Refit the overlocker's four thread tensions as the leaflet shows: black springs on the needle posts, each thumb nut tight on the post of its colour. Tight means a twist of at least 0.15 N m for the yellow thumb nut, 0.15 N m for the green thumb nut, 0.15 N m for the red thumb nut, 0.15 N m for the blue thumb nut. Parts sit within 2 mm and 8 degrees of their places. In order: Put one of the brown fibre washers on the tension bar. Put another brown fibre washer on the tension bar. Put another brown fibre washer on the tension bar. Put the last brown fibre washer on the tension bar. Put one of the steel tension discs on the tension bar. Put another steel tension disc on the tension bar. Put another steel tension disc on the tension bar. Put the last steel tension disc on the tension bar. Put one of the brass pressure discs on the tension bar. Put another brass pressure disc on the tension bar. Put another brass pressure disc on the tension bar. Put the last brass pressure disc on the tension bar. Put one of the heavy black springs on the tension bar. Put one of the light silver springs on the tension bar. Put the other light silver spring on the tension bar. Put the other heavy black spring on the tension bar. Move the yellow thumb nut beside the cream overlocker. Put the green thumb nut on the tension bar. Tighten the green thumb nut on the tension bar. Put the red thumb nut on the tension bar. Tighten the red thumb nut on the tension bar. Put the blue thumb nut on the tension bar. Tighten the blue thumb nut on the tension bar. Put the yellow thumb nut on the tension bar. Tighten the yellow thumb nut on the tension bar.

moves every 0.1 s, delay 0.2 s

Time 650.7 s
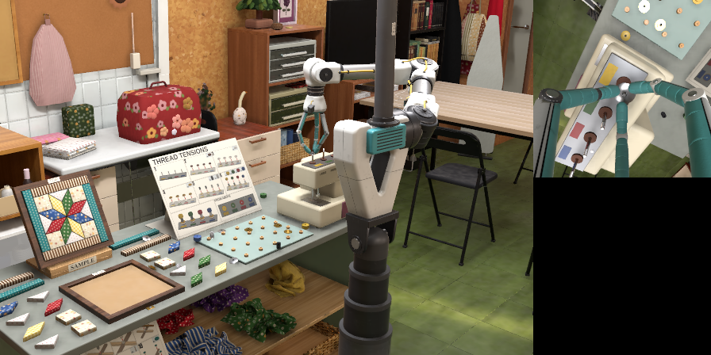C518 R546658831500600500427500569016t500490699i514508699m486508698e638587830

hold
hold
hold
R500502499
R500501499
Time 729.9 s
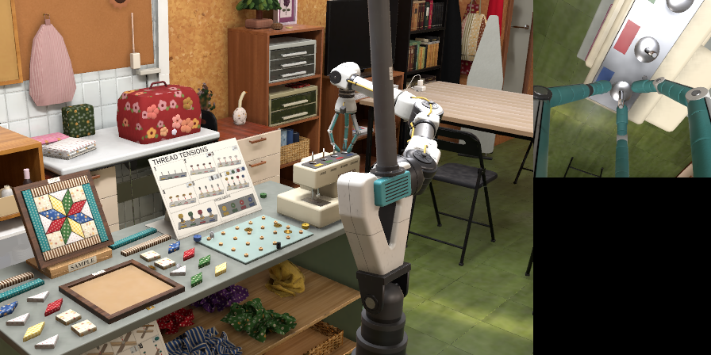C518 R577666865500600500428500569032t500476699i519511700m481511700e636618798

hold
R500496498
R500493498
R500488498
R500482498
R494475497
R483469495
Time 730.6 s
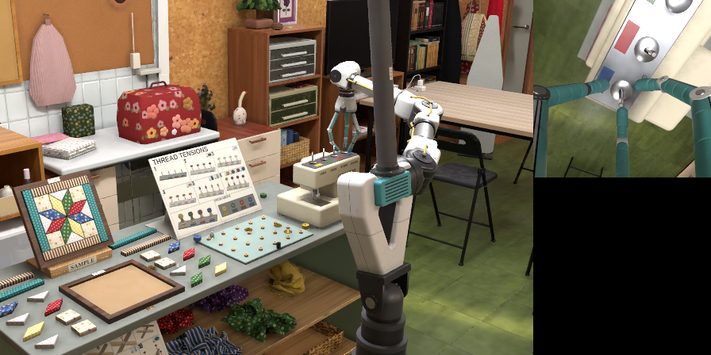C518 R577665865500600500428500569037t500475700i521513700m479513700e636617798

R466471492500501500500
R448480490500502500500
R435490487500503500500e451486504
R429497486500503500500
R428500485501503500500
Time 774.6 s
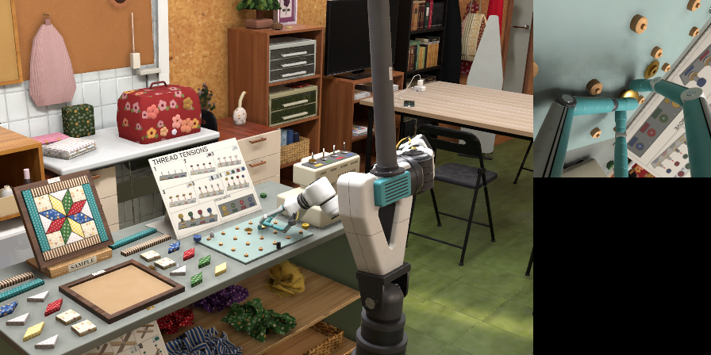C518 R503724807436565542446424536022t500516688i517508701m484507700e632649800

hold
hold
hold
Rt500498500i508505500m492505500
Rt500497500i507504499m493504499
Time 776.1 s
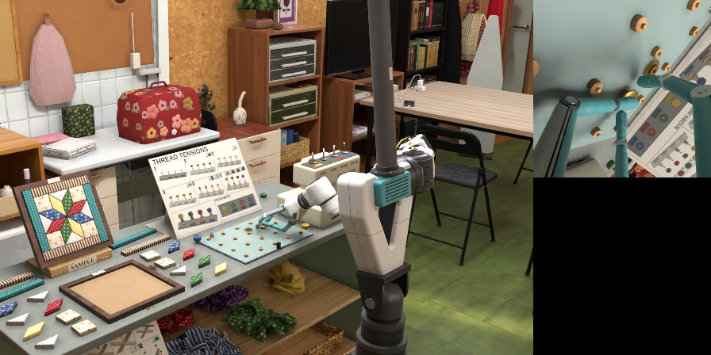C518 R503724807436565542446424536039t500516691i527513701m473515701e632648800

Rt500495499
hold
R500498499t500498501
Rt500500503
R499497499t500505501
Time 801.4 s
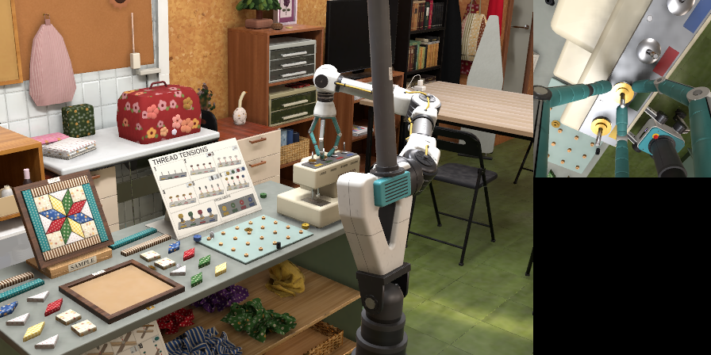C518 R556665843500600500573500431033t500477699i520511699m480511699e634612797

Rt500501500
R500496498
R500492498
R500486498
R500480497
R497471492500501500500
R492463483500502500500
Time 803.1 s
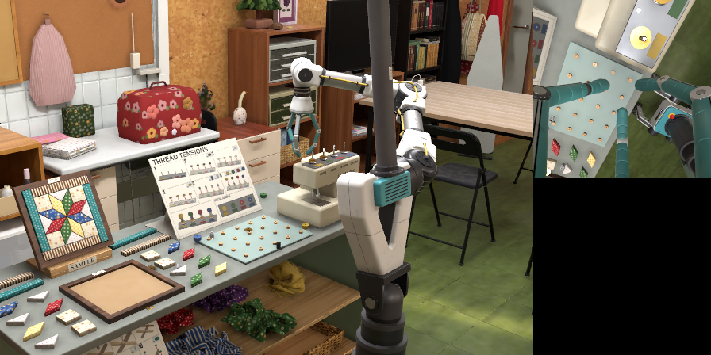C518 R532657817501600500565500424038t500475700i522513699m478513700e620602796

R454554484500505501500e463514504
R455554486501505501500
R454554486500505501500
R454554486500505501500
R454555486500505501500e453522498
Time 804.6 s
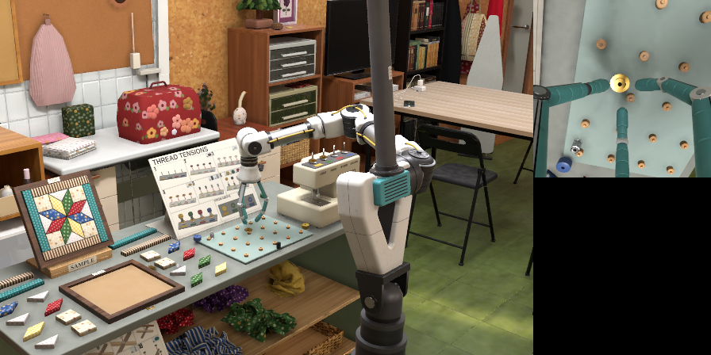C518 R489714803500600500552500415038t500475700i522513699m478513700e579622797

hold
hold
R499506500e495501499
R498514501e494505499
R498518501e495510500
R498516500e496511500
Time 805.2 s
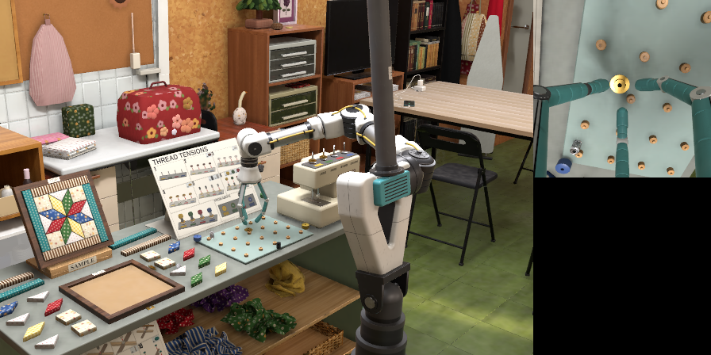C518 R489716804500600500552500415038t500475700i522513699m478513700e578622797

R500512499
R500510498
R500508498
R500507498
hold
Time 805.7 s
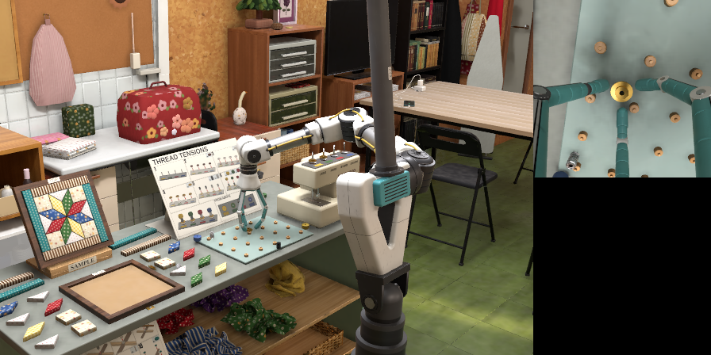C518 R489722804500600500552500415038t500475700i522513699m478513700e577625797

hold
Rt500503500i498498500m502498500
Rt500506500i496497500m504497500
hold
Rt500506499i496498500m504497500
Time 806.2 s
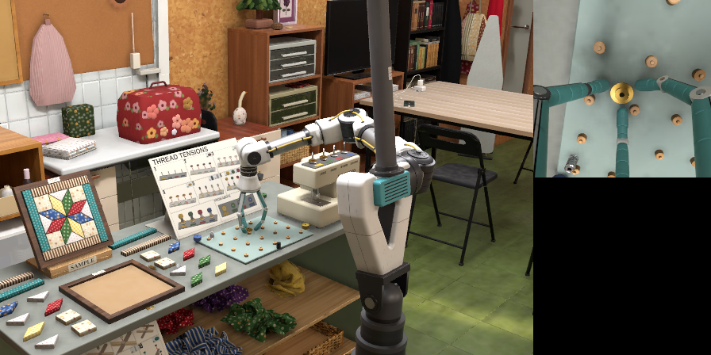C518 R488723804500600500552500415035t500476700i520511699m479512700e577625797

Rt500507499i496498500m504498500
Ri496498500m504498500
Rt500505500i496498500m505498500
Rt500499500i499501500
Rt500503499i494498498m505498498
Rt500507497i490495496m509495496
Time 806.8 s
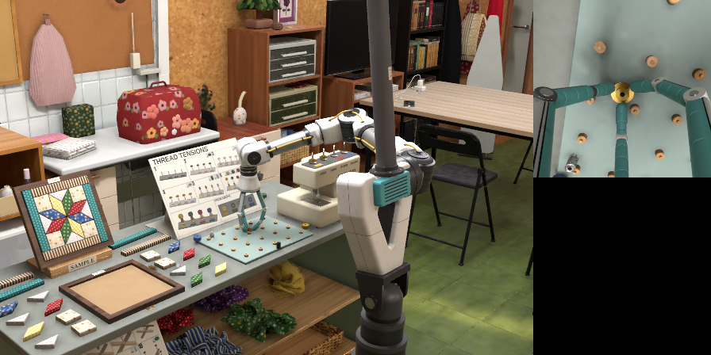C518 R488723804500600500552500415024t500482699i516509700m484508700e577625797

Ri491495497m508496497
hold
Rt500504499i492496498m507497498
Rt500505499i491495498m509496498
Rt500506498i490494497m510495497
Rt500507498i488493496m512495496
hold
R501499499
R501496499
R501489499
R501480500
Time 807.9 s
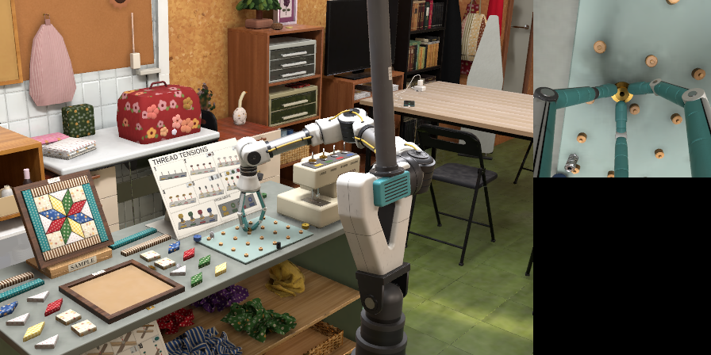C518 R489722804500600500552500415017t500486698i513507698m486506698e577625797

R505468502500499500500
R513459506500498500500e515481502
R522451512500497500500e523476503
R530446518500496500500
R534444520500496500500
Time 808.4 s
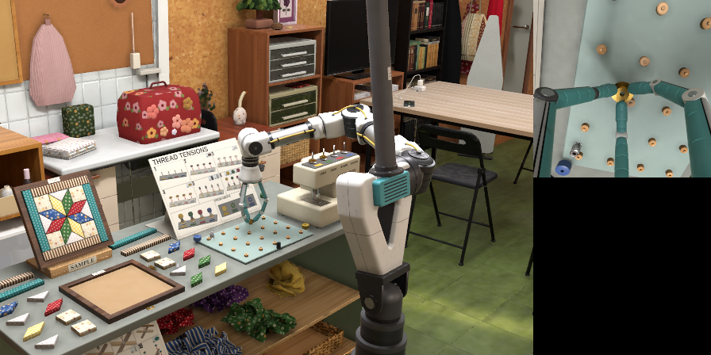C518 R492710806500600500554500416017t500486698i514507699m487507698e582619798

R536444522500496499500
R536444522500496499500
R537444522500496499500
R537444522500495500500e530482499
R538445523500495500500e531481497
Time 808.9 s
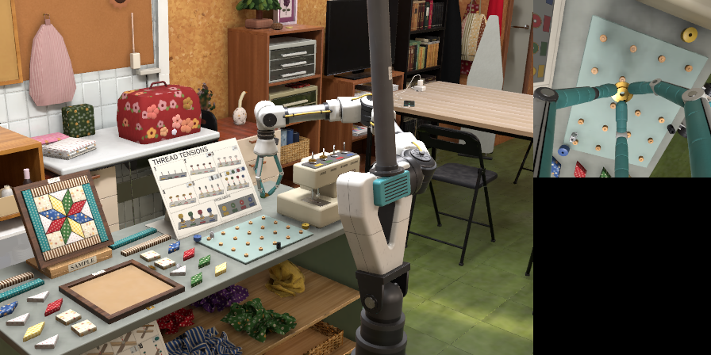C518 R505690814500600500558500418017t500486698i514507699m487507698e594613799

R539446524500496499500
R541448525500496499500
R544452526500496499500
R547457528500496499500
R550462530500496499500e529496497
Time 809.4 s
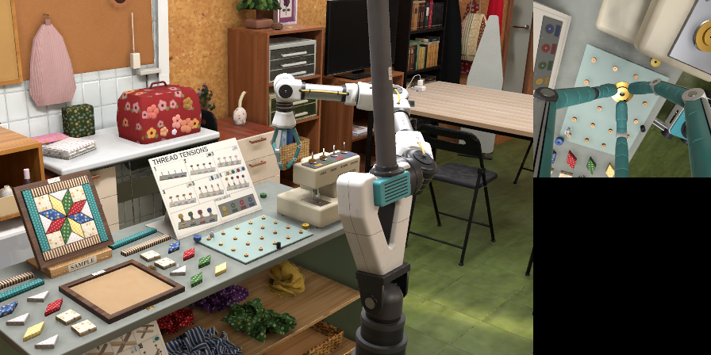C518 R523667826500600500563500423017t500486698i514507699m487507698e610605798

R552466531500496500500e529497497
R554471533500495500500e528499497
R556476534500495500500e526502498
R556482534501496499500
R556487534501496499500
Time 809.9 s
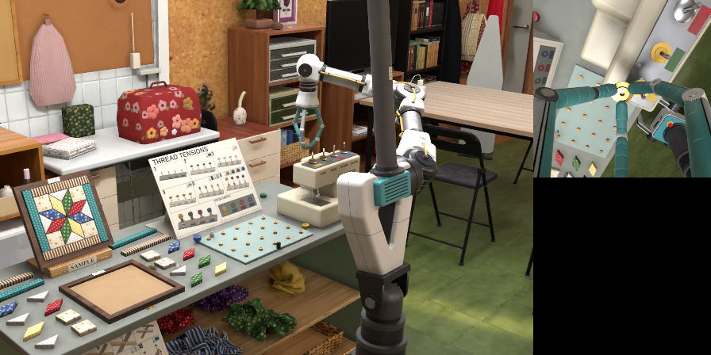C518 R542654838500600499568500426017t500486698i514507699m487507698e620604797

R551491531501496499500
R544495526
R532499518500498499500
R521504511
R511505505
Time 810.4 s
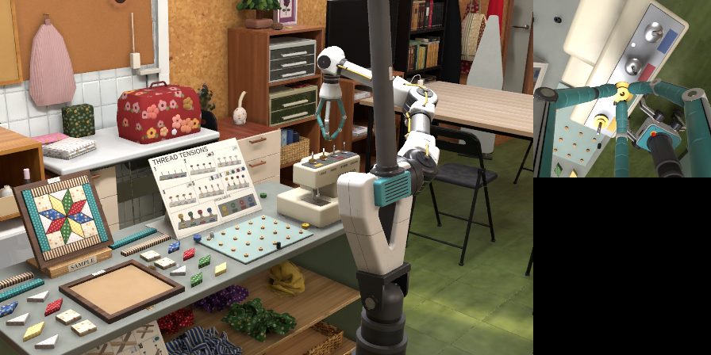C518 R563650851500600500572500430017t500486698i514507699m487507698e630606796

hold
R501501499501499500500
hold
hold
R500498498
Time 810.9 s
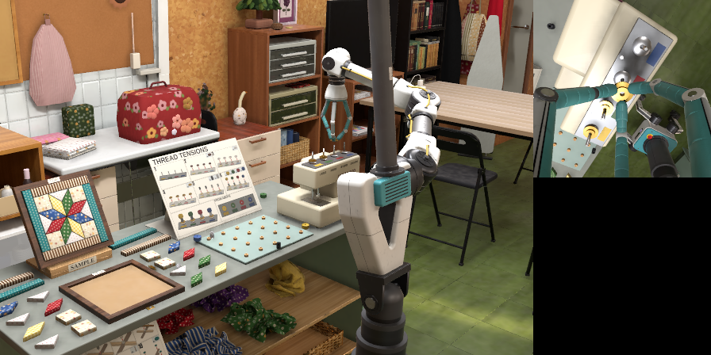C518 R567652854500600500572500431017t500486698i514507699m487507698e633608796

Re498497500
hold
R500500498
R500503498
R500505498
R501506498
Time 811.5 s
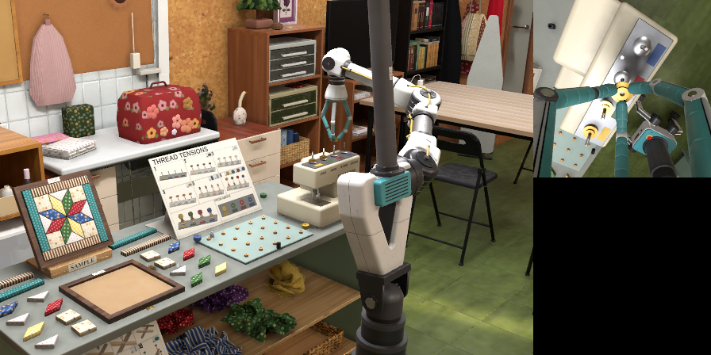C518 R567652854500600500573500431017t500486698i514507699m487507698e633608796

R500505498
R500505498
R500505498
R500505498
R500505498
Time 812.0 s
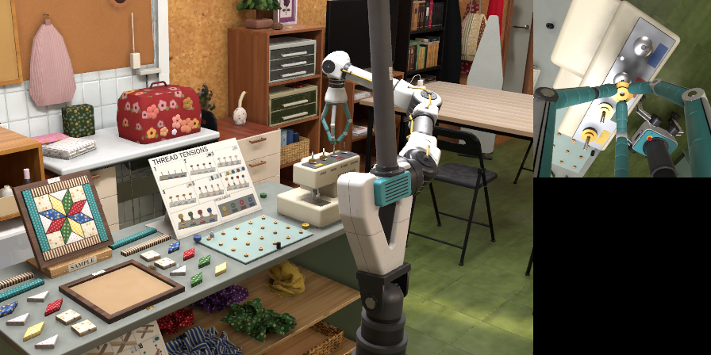C518 R567655854500600500573500431017t500486698i514507699m487507698e634609796

R500505498
R500505498
R501505499
R500504499
hold
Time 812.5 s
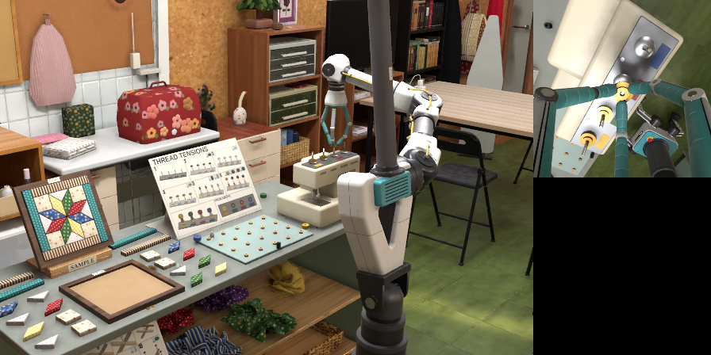C518 R567658854500600500573500431017t500486698i514507699m487507698e635610796

R499501498
R500500497
hold
R501500498
R501500499
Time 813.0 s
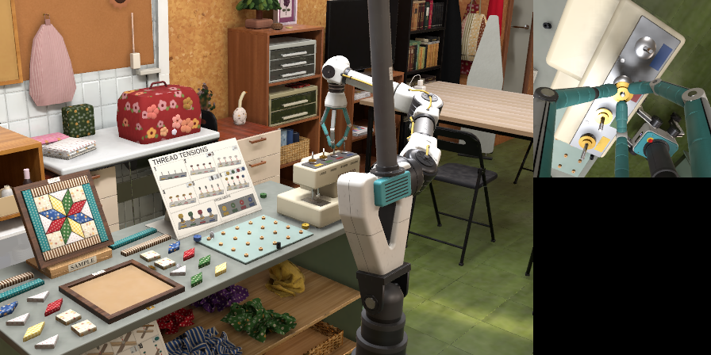C518 R567659854500600500573500431017t500486698i514507699m487507698e635611796

R500500499
R500500498
hold
hold
hold
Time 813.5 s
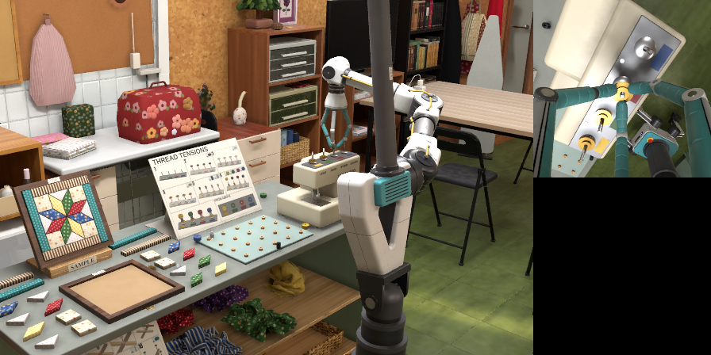C518 R567660854500600500573500431017t500486698i514507699m487507698e635611796

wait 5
R500504497
R500509497
R500512498
R500510498
R500507498
R501505498
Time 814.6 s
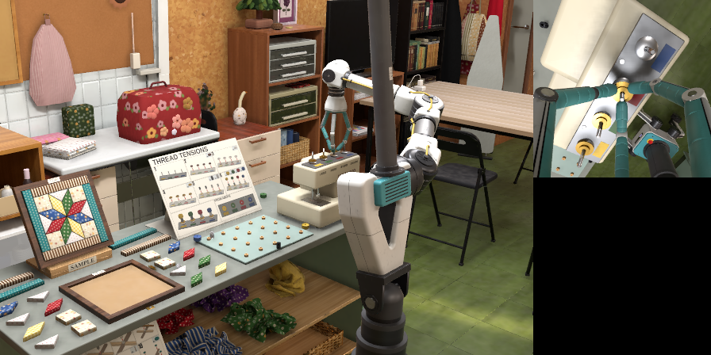C518 R567663854500600500573500431017t500486698i514507699m487507698e636612797

hold
hold
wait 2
Rt500506498i490495496m509495497
Rt500499500i497499499m502500499
Rt500492501i505504500m494504501
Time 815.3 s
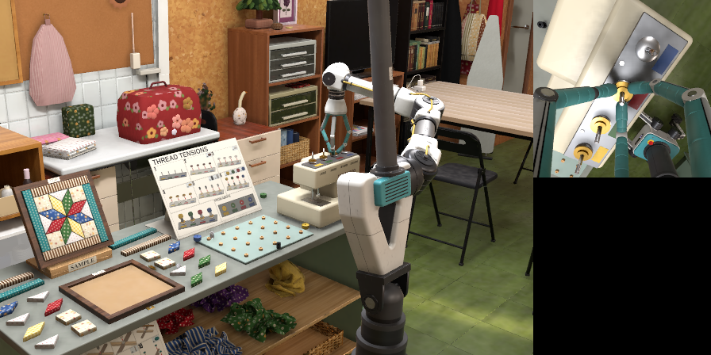C518 R567665854500600500573500431017t500486698i514507699m487507698e637614797

Rt500489501i508505501m491506501
Rt500489501i509506501
Rt500495501i505503501
Rt500499500
Rt500501500
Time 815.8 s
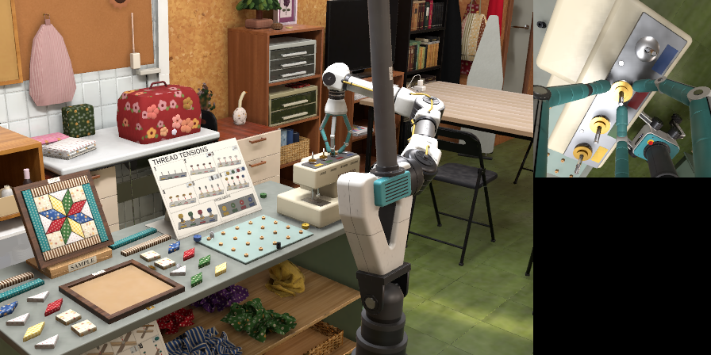C518 R567665854500600500573500431035t500476699i520512699m479512699e637614797

R500497498
R500494498
R500488498
R499481498e493491500
R497473493499501500500e493488498
R494465484499502501500e495486497
R488462470498503502500e497487497
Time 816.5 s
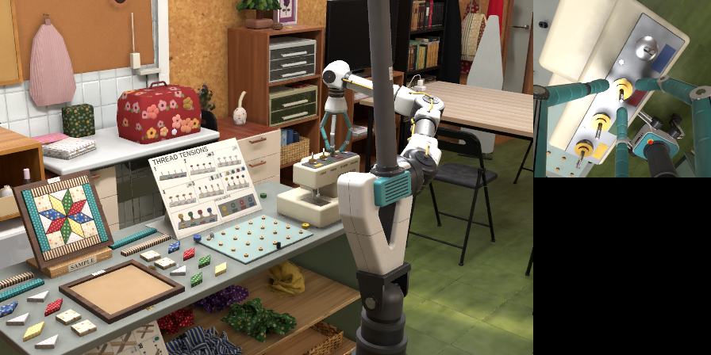C518 R567662854500600500573500431038t500475699i522513700m478512699e636613797

R480466455498504502500e500488496
R472474444497505503500e500490497
R466482439497505503500e498492498
R461490439496505503500e494493499
R457496441496505503500e488493501
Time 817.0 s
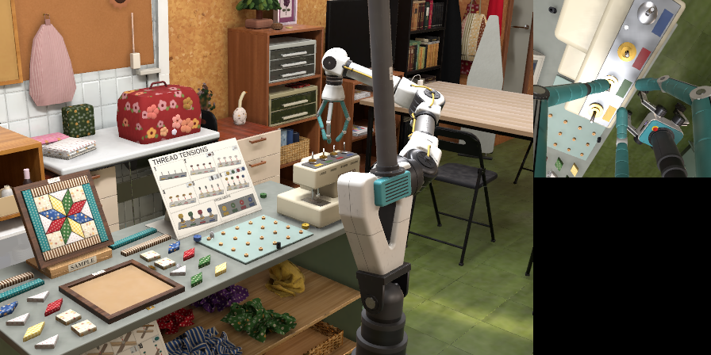C518 R561650841498600498570500428038t500475699i522513700m478512699e636607795

R453503444496505503500e484494502
R450509447496505503500e479493503
R448515450496505503500e476496504
R447519453496506503500e473496504
R446522456496506503500e470497504
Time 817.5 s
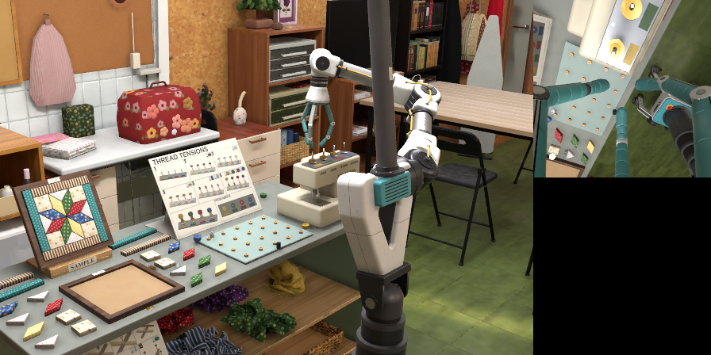C518 R541649816493600494564499423038t500475699i522513700m478512699e629602795

R446524458495506503500e468499504
R445526459495505504500e467501504
R445527460496505504500e465501503
R445527460496505504500e462504503
R445527460496505503500e459503501
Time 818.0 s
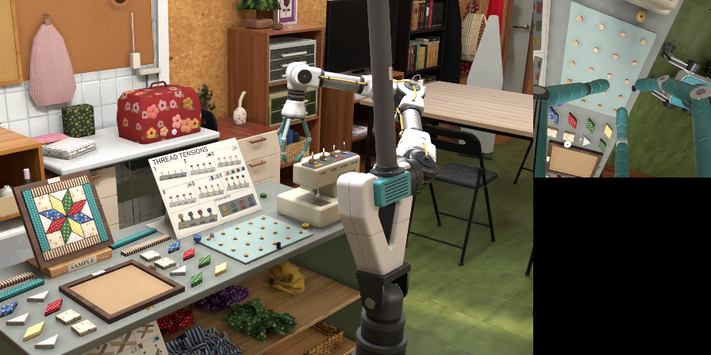C518 R518659798489599488557497418038t500475699i522513700m478512699e615601796

R445527460496505503500e457505500
R445527461496505503500e456505498
R445527460496505503500e455508497
R446527460496505503500e454508495
R445527460496505503500
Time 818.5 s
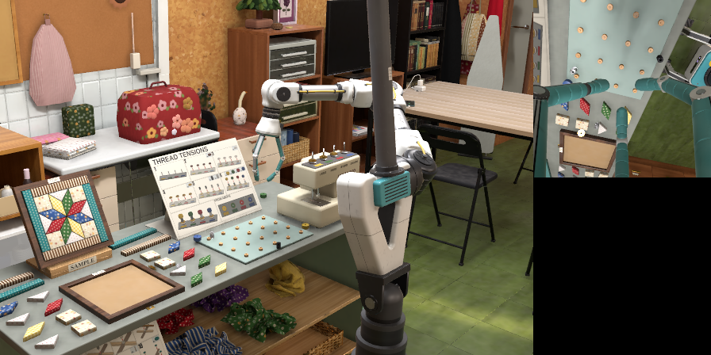C518 R495671782485598484551494414038t500475699i522513700m478512699e596602796

R446527460496506503500
R445527460496506503500e453514491
R445527460496505503500e452514487
R445527460496505503500e452514484
R445528460496505503500e452517482
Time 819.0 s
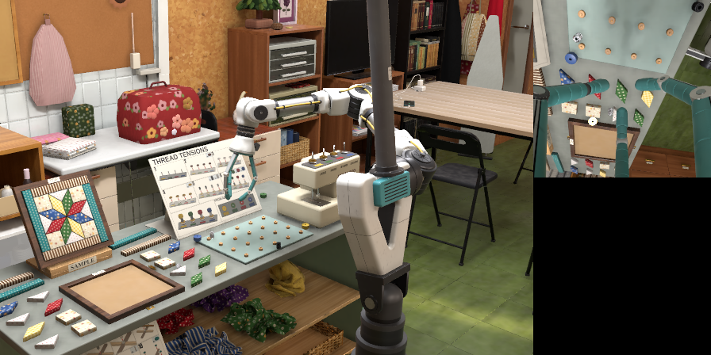C518 R472682766480596480545490411038t500475699i522513700m478512699e575606791

R445527461496505503500
R446527460496505503500
R446527460496505503500e452524474
R445527460496506503500e452525470
R445527461496505503500e452526466
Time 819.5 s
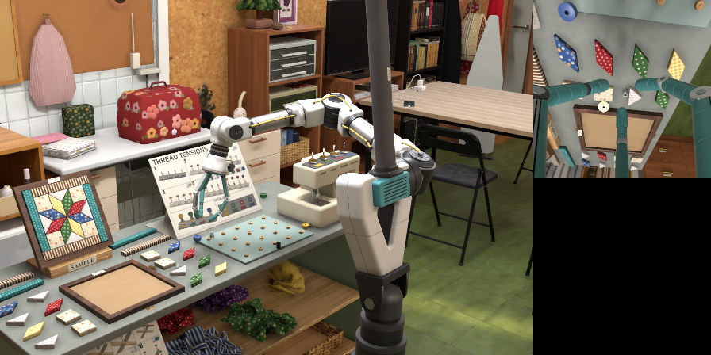C518 R451693752476594476540487409038t500475699i522513700m478512699e558612785

R446528460496505503500e452530463
R451529464496505502500e460531464
R460529469497505502500e466530468
R471527477498503502500e476527475
R482524485499502502500e484522483
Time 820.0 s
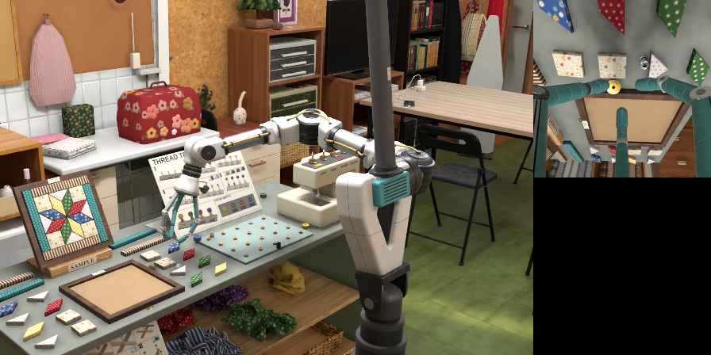C518 R427706734472592471533481408038t500475699i522513700m478512699e536624768

R490517491e491515490
R496509495
hold
hold
hold
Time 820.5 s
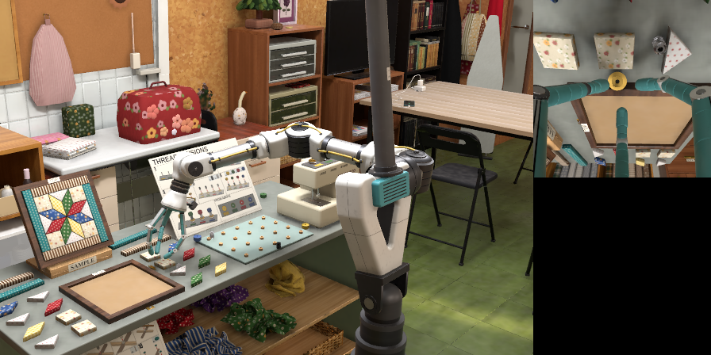C518 R420714729470591470531480407038t500475699i522513700m478512699e532630763

hold
hold
hold
R501499499
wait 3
R499506500497500505500
R499512501495501510500
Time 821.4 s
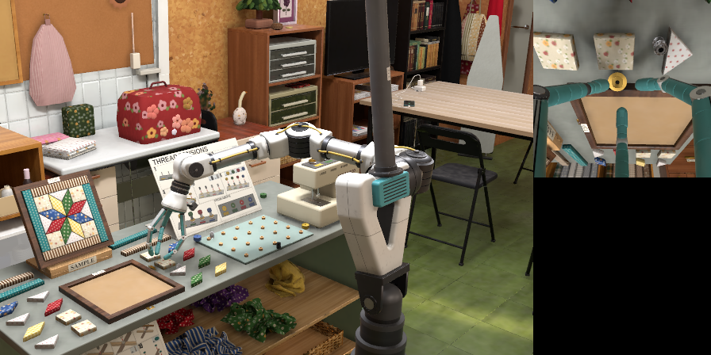C518 R420714729470591471531480407038t500475699i522513700m478512699e532630764

R499517502492501514500
R499517502492501515500
R498515499494501511500
R496513496
R495510494e495509495
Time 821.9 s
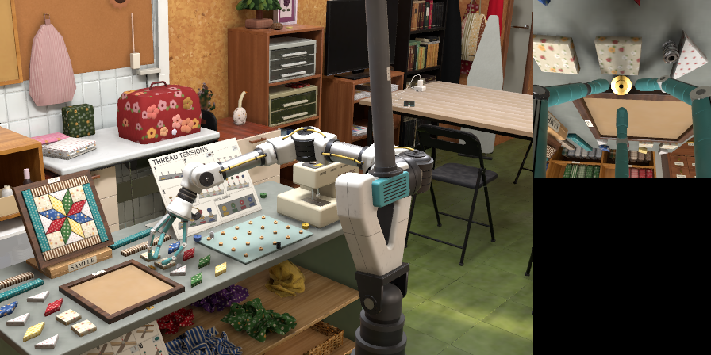C518 R419719730457583464533478408038t500475699i522513700m478512699e538635771

R495509493500500501500
R496507495
R497505496
hold
hold
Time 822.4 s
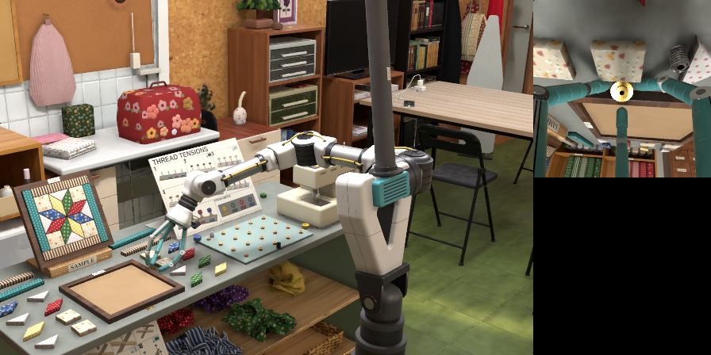C518 R417723728454580463534477409038t500475699i522513700m478512699e538639771

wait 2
Rt500505500i497497500m504498500
hold
Rt500505500i497497500
Rt500504500i497498500m504498500
Rt500505500i497498500
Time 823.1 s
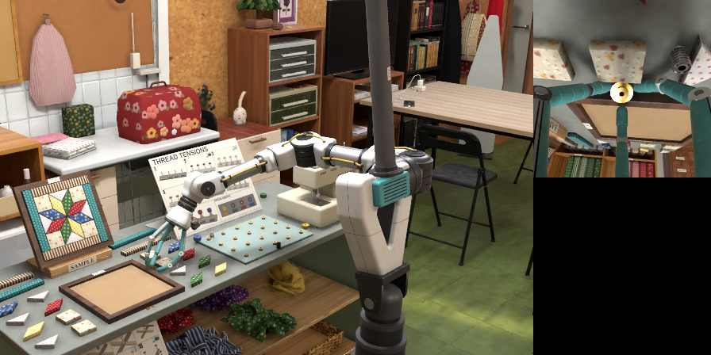C518 R416724728454580463534477409029t500479699i518511699m482511699e537639771

Rt500505500i497498500m503498500
Rt500499500i501500500m504498500
Rt500502499i497498499m504498499
Rt500506498i491495497m508495497
Rt500507498i491496497
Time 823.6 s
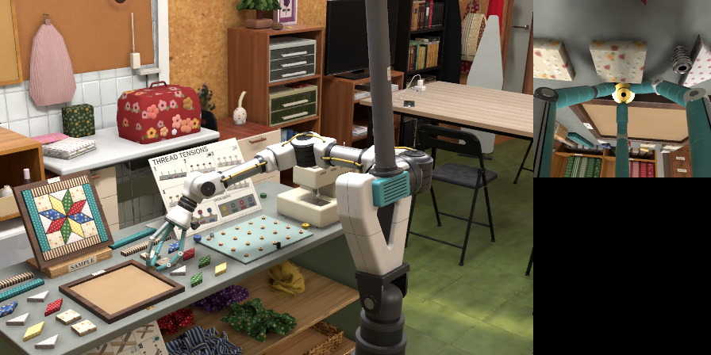C518 R416723728453580463534477409023t500483700i516509699m484509699e537639771

Rt500506498i493496498m507496498
Rt500505499i492496498m507496498
Rt500506498i491495497m509496497
Rt500507498i489494497m510495497
Rt500508497i488494496m512494496
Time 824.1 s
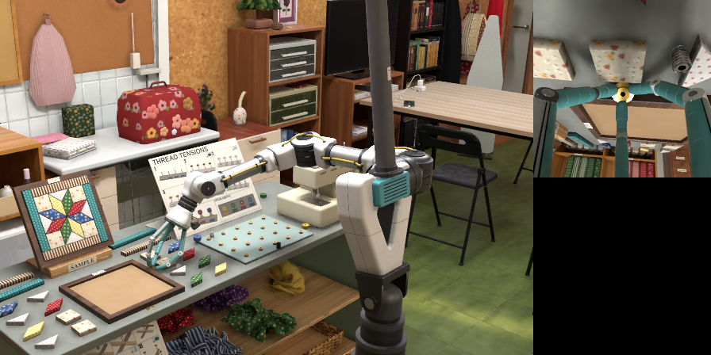C518 R416723728453580463534477409017t500487698i514507699m487507698e537639771

hold
R500499499
R502497500
R504493502
R508486505
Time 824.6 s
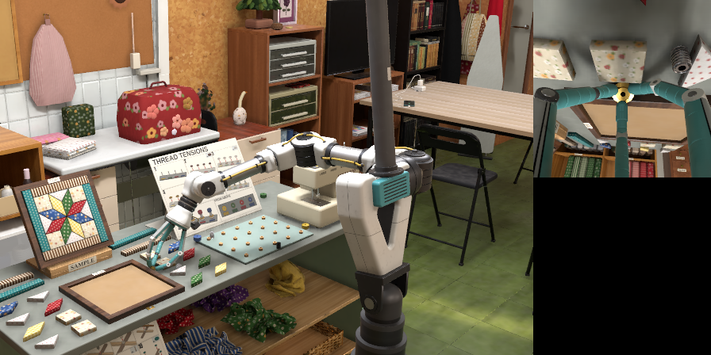C518 R416723728454580463534477409016t500487698i513508699m487507698e538639771

R513479510
R523473518501501498500e520480520
R533469526501502496500e526473524
R542466534501503494500e534470528
R547466538501504493500e538471528
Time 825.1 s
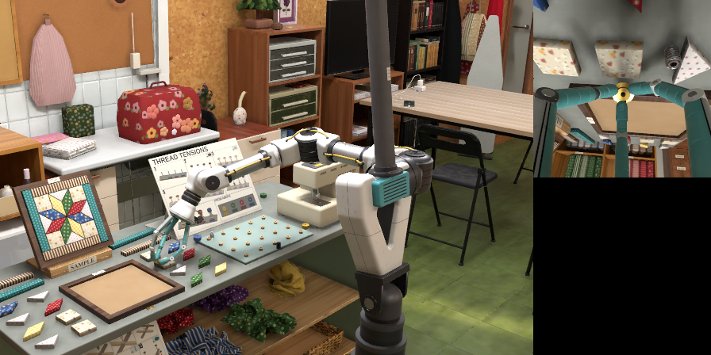C518 R421717732454581464533478408016t500487698i513508699m487507699e544633777

R549467539501504493500e540474527
R549468540502504493500e542476525
R549469540502504493500e542477522
R549468541502504493500e543479520
R549468541502504493500e542479517
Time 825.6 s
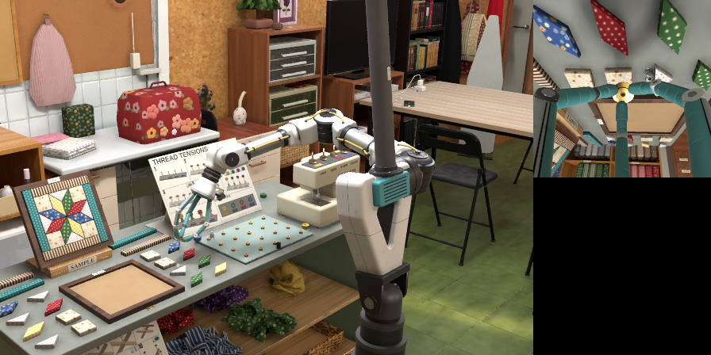C518 R439705747458585467526477406016t500487698i513508699m487507699e558622787

R549468541502504493500e542481515
R549468540502504493500e542483513
R549468540502504493500e542484511
R549468540502504493500e542483509
R549468540502504493500e539486507
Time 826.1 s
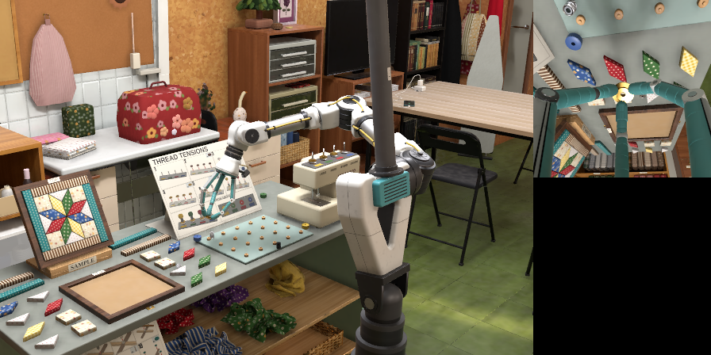C518 R461692767465589472518477404016t500487698i513508699m487507699e580612795

R549469540502504493500e538487505
R549468540502504493500t500506498i491494496m510495496e539490504
R549468541503504494500t500505499i492495497m508496497e536490503
R549468541503504494500e535489501
R549468541503504494500t500504499
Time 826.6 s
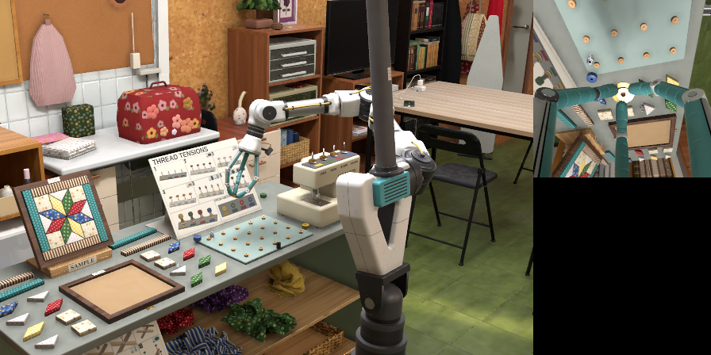C518 R480680782470593476511479403016t500487698i513508699m487507699e593607797

R548468540503505493500i493496497
R549468540503505493500t500505498i491495497m509496497
R549469540503505493500e526494498
R549470541503504494500t500506498m510495497e527494497
R550472541503504494500t500504499i492496498m508497498e523494497
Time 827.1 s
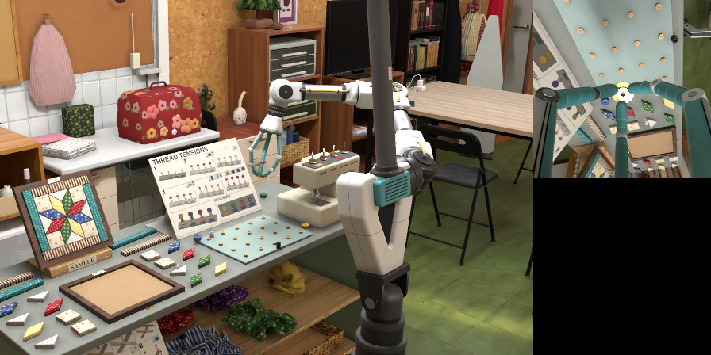C518 R503667802477596482502482402016t500487698i513508699m487507698e611603797

R551474542503504494500i492496497e524497497
R551477542503505494500t500505499i492495497m508496497e521499498
R552479543503505494500t500504499e520501498
R552481543503505494500e518502498
R553484543504505494500e517501498
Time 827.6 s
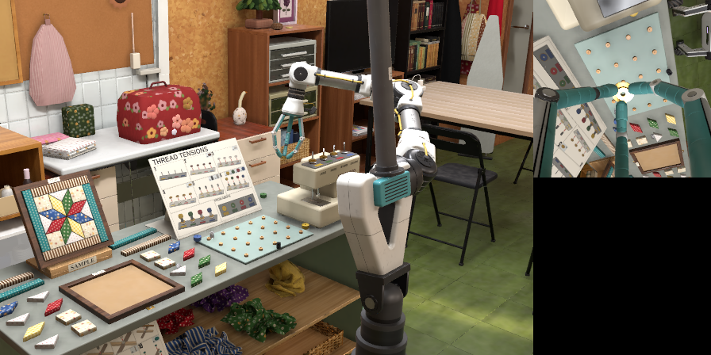C518 R524656820484598487494486401016t500487698i513508699m487507699e621601796

R553486544504505494500
R554489543504505494500
R554491544504505494500
R554494544504505494500e509504500
R553496544504505494500e507502499
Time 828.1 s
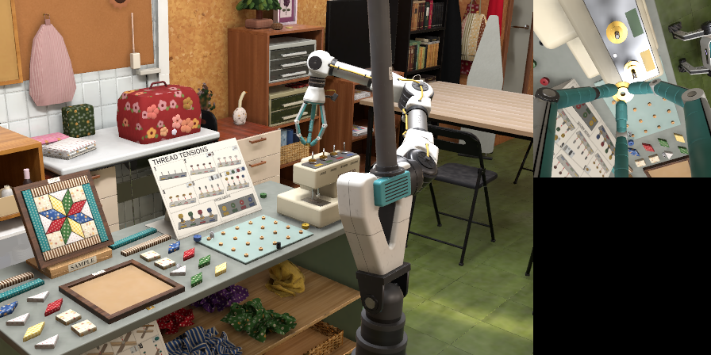C518 R546651839490599492486491401016t500487698i514507699m487507699e628602795

R553497543504505495500
R551497542504504495500
R545498537504504496500
R536499529503503496500
R524502518t500506498i491495497m509496497
